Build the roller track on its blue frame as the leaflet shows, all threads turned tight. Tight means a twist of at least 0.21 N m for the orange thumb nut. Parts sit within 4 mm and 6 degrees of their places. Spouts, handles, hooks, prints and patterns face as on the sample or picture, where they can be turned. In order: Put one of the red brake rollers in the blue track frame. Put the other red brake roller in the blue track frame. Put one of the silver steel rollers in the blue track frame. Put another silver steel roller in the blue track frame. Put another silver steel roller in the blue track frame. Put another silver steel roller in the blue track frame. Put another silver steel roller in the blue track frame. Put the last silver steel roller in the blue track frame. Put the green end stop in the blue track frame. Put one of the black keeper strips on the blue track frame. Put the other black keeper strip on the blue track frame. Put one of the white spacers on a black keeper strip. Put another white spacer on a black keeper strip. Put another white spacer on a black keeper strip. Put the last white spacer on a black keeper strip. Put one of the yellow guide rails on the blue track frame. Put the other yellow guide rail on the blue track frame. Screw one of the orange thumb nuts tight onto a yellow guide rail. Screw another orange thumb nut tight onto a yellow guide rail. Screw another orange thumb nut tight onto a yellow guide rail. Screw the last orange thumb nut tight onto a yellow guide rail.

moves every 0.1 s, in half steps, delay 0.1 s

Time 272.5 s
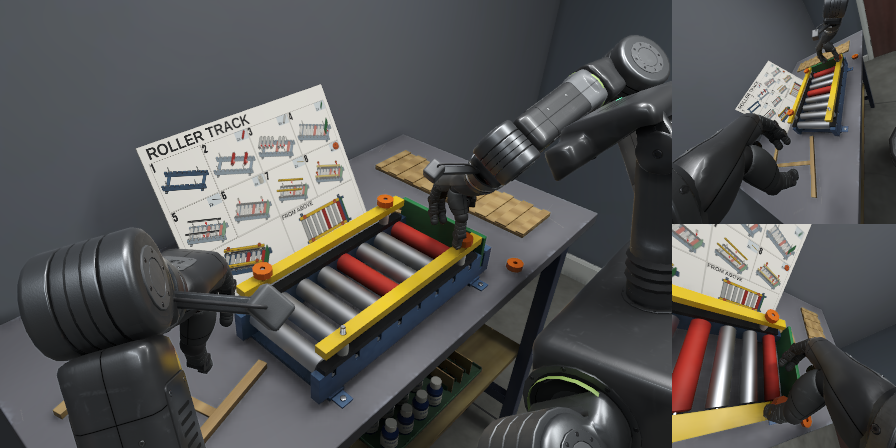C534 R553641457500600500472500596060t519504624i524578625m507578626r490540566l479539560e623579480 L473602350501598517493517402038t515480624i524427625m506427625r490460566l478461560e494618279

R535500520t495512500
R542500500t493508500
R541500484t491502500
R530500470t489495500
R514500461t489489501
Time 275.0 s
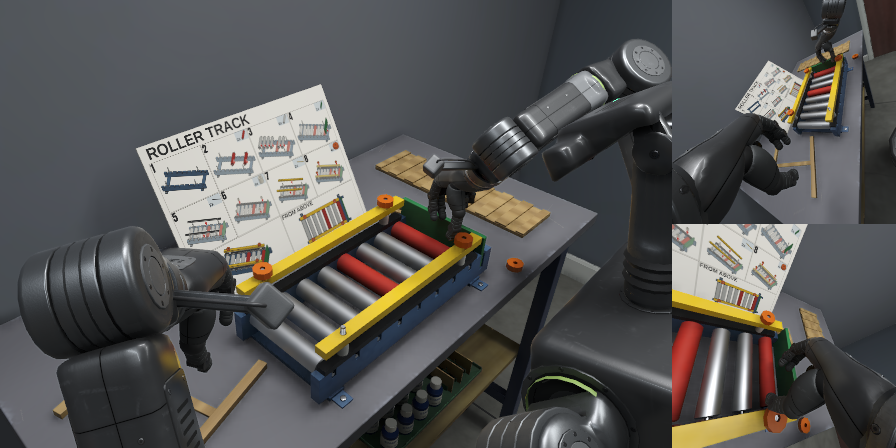C534 R555641461500600500472500596042t520521624i524578625m507578626r490540566l479539560e628581482 L473602350501598517493517402038t515480624i524427625m506427625r490460566l478461560e494619279

R539498484t493497500
R526500471t496494500
R510498465t498492501
R494498464t500490501
R480498469t503489501
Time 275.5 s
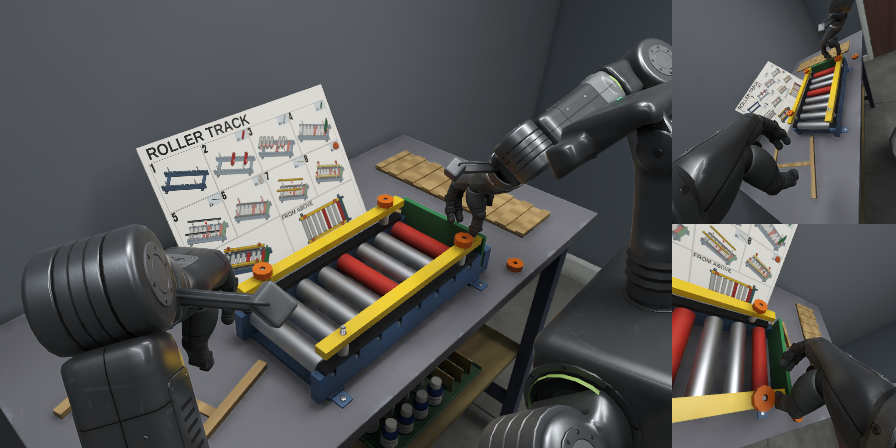C534 R561641457500600500472500596041t509523623i524578625m507578626r490540566l479539560e628579481 L473602350501598517493517402038t515480624i524427625m506427625r490460566l478461560e494619279

R469498480t507490501
R462498492t511494501
R465498490t512500501
R473498482t510505501
R497498478t505506501
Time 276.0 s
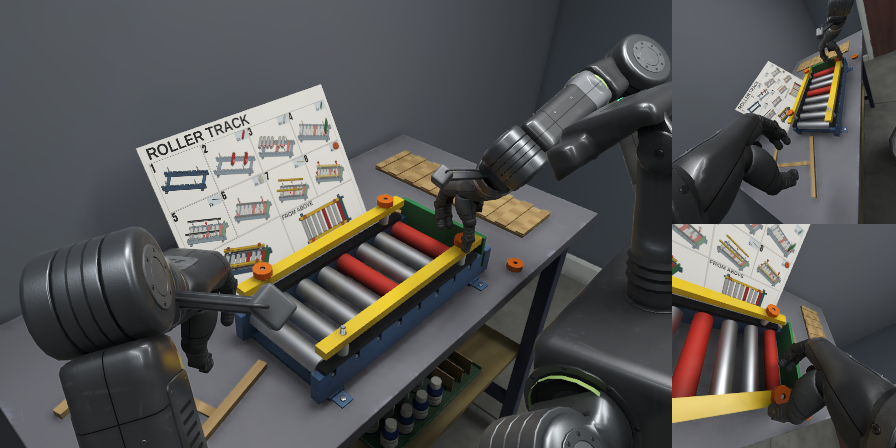C534 R554641453500600500472500596056t514508624i524578625m507578626r490540566l479539560e621578479 L473602350501598517493517402038t515480624i524427625m506427625r490460566l478461560e494619279

R523498481t499503500i500497500m500496500e504488492
R539498490t497505500i500496500e522490497
R540498496t497505500
R526500500t498505500
Ri500498499m500498499
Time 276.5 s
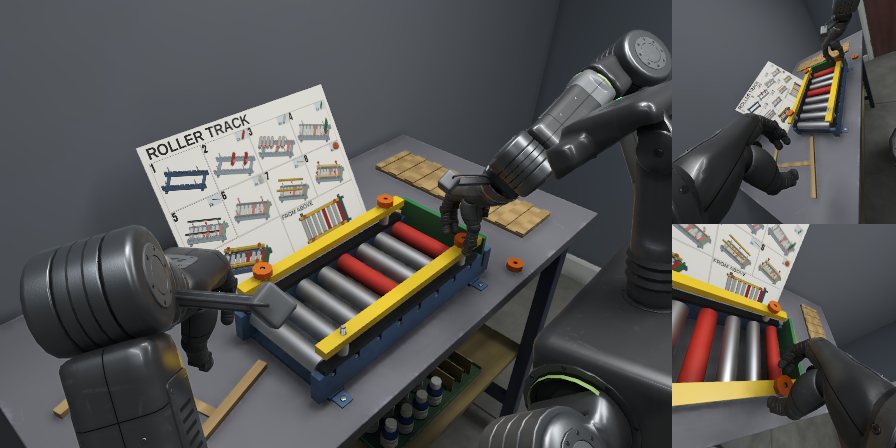C534 R558641449500600500472500596044t516516625i524575625m507575626r490540566l479539560e622576478 L473602350501598517493518402038t515480624i524427625m506427625r490460566l478461560e494618279

Rt500507499i500496500m500496499r500500498l500500498
Rt500501500i500501500m500501500r499500500l501500500
Rr500500501l500500501
R502498508t500494500i500506500m500506500l500500501
R497498524t500495500
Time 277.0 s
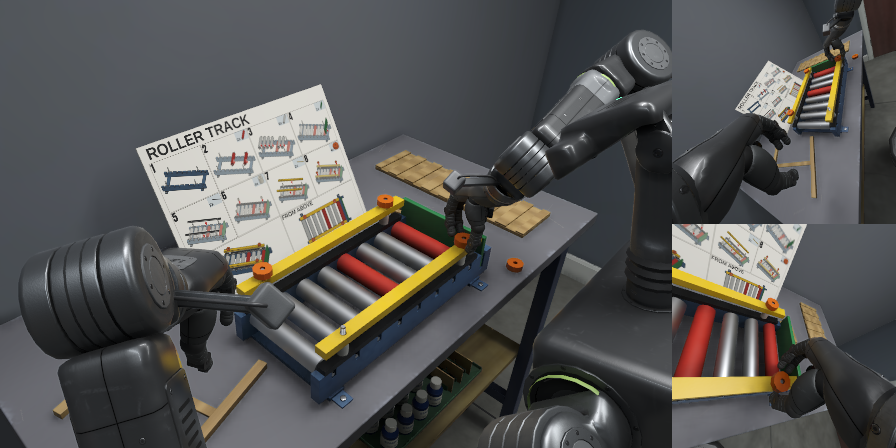C534 R559642449500600500472500596039t515520625i524574625m507574625r490540566l479539559e623576478 L473602350501598517493517402038t515480624i524427625m506427625r490460566l478461560e494618279

R486498529
R477498523
R471498518
R473498524t502507500
R472498526t502511499
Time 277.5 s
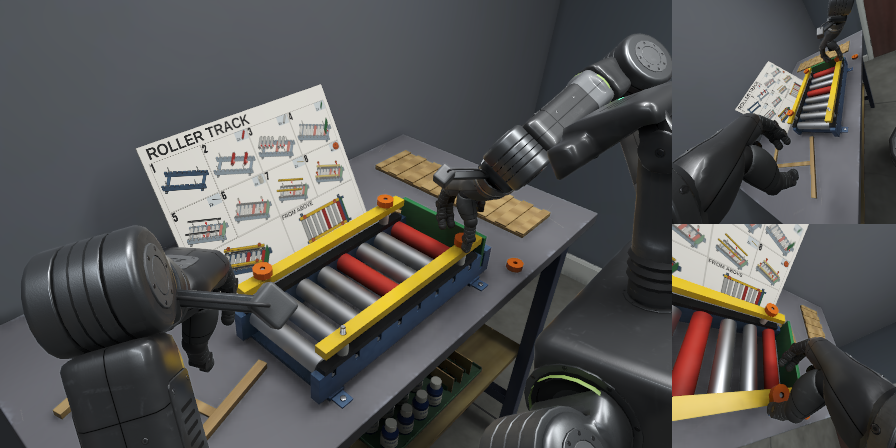C534 R555641454500600500472500596056t514507625i524578625m507578625r490540566l479539560e623578479 L473602350501598517493518402038t515480624i524427625m506427625r490460566l478461560e494618279

R471498518t500513499
R482500495t498513499
R506500464t499503500
R535498452t499499500m500499500e499480484
R558496461t500502500i500497500m500497500r500500499e523482491
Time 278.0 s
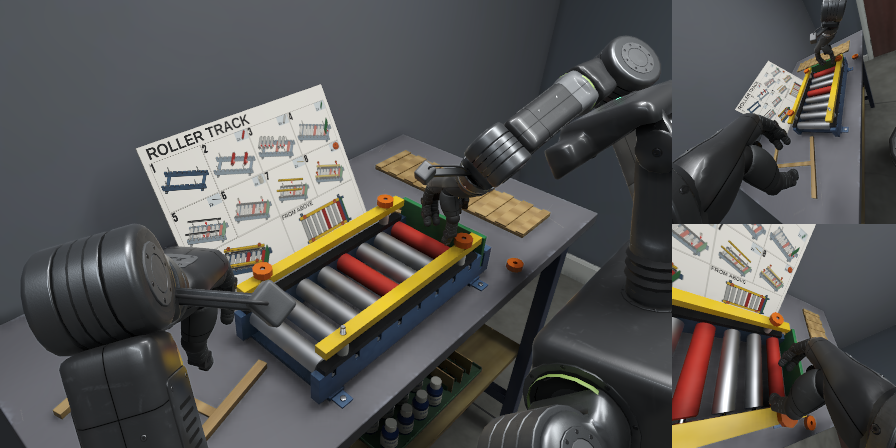C534 R550642455500600500472500596044t515520624i524578625m507578625r490540566l479539560e619579479 L473602351501598517493517402038t515480624i524427625m506427625r490460566l478461560e494618279

R557498481t500500501i500498500m500498500r499500500e532492500
R536498494t500501500i500499500
Rt500507500i500497500m500497500r500500499l500500499
Rt500501500i500499500m500499500r501500500l501500500
Rt500506499i500496499m500497499r500500499l500500499
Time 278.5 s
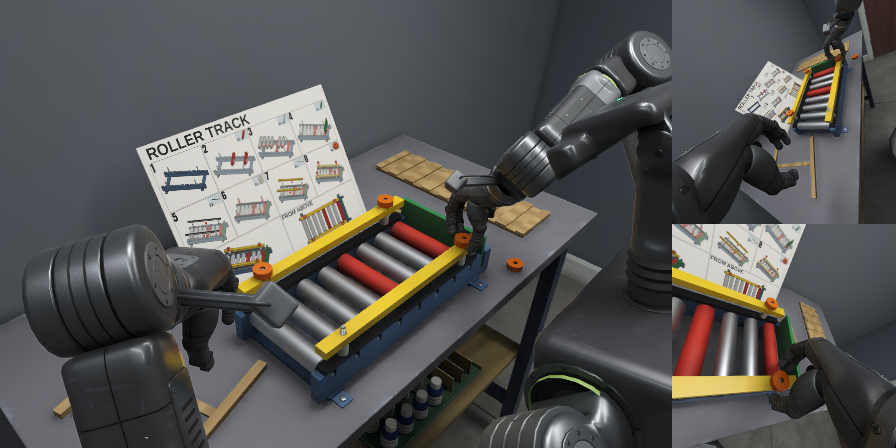C534 R559642449499600500472500596040t515521624i524576625m507575625r490540566l478539559e623576478 L473602350501598517493517402038t515480624i524427625m506427625r490460566l478461560e494618279

R502498500500492500500t500498500i500498500m500498500r500500501l500500501
R502498500500458500500t500502500i500499500m500499500l500501500
R504500500500420500500t500507499i500497500m500497500r500500498l500501499
R504498502500396500500t501514497i499494499m500494499r500500497l501500497e599570546
R504498502500390500500t500497501i500500501m500500501r500500501l500499501
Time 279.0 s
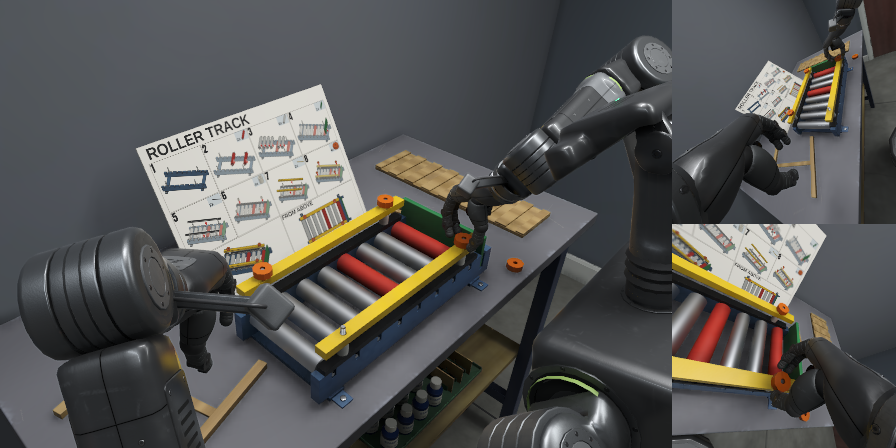C534 R559642449500600500449500586033t515525624i524572625m506572625r490540566l479540559e629581482 L473602350501598517493518402038t515480624i524427625m506427625r490460566l478461560e494618279

R502498502500388502500t499494501i500502501m500502501r500500502l500500501
R502498502500388502500t498492501l500500502e585578521
R502498502500390502500t499496500
R502496502500396502500t500499500
R502498502498396502500t500501500e509564517
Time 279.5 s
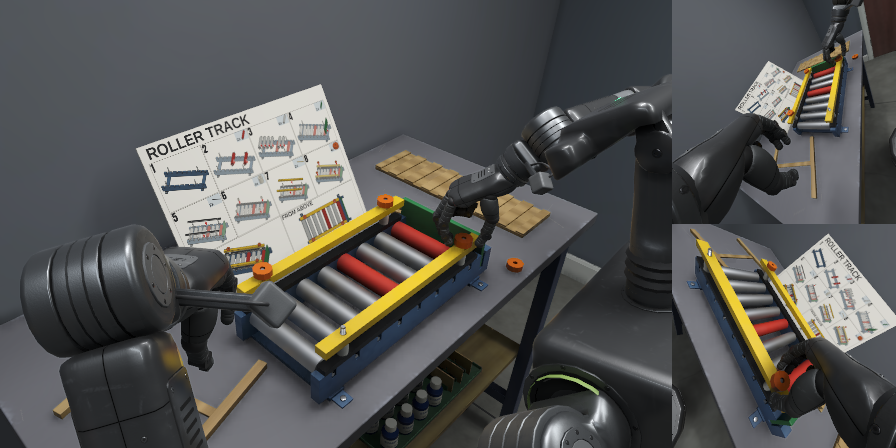C534 R559642449501600500401501512037t515520625i524572626m507572625r490540566l479539560e650599488 L473602350501598517493517402038t515480624i524427625m506427625r490460566l478461560e494618279

R500498502498394502500t500502500i500498500m500499500
R502500502500392500500t500506500i500494500m500495500
R502498500500392502500
R502498498500418502500t500505500i500494500m500495500
R502496500t500505500i500499500m500499500
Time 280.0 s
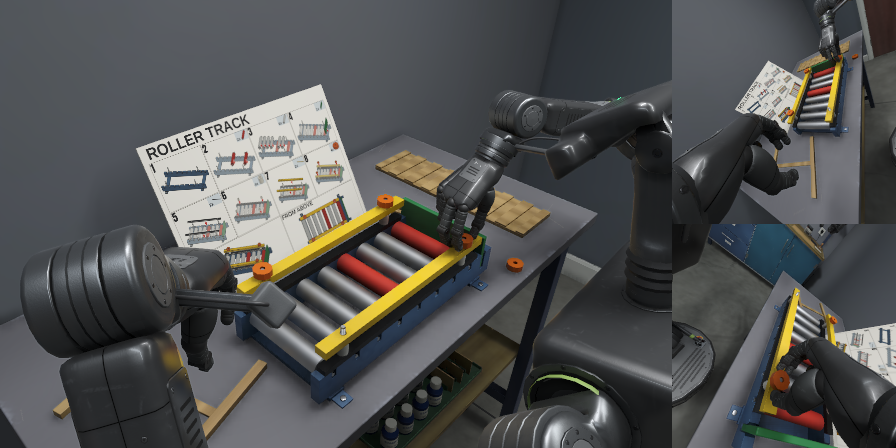C534 R559641449500600500433500426028t515526625i524568626m506568625r490540566l479539560e643611493 L473602350501598517493517402038t515480624i524427625m506427625r490460566l478461560e494619279

R504498500502492500500t500505499i500496499m500498499
R504498500502506500500t500513496i499493498m500495498r500500497l500500498
R502500500500536500500t500520493i498488496m499490496l501500497
R502500500500576500500t501521493m499490496r500500497e549478489
R502498500500602500500i498489497m499489497r500500497l501501497
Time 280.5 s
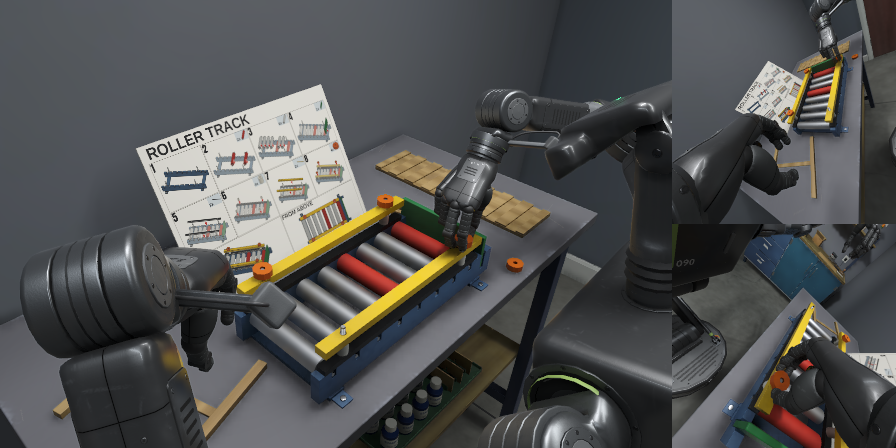C534 R559642449501600500435500424024t515527624i524566625m506567625r490540564l479539558e644611493 L473602350501598517493517402038t515480624i524427625m506427625r490460566l478461560e494619279

R502498500500606502500m500490497r500500497
R502498502500604502500r500500497l500500498
R502498502500604500500t503521494r500500497l500500498
R500498502500606500500e467442490
R500498502500610500500t505521494m500489496r500501497l500501498
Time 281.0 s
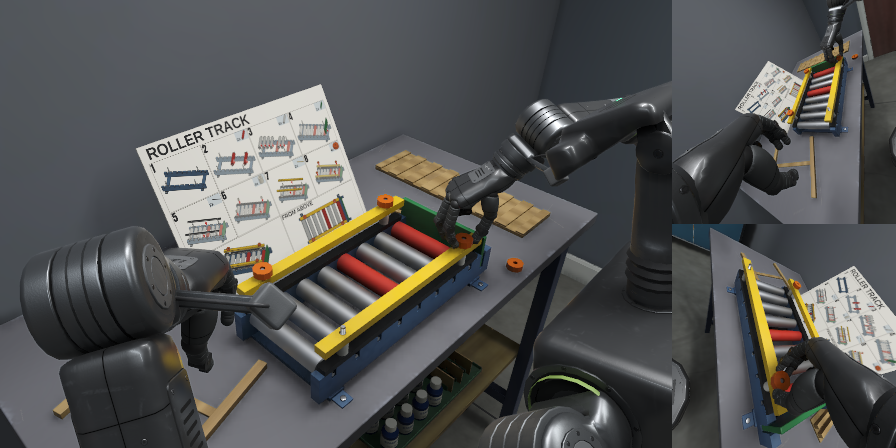C534 R559642449500600500400500507023t513528624i524565625m506567625r490540559l479540554e649601489 L473602350501598517493517402038t515480624i524427625m506427625r490460566l478461560e494619279

R502498502500606500500
R502498502500572502500t509521494i498489497l500501498e443444483
R502498500500534500500t511521494r499501499
Rt513521494l500501499
hold
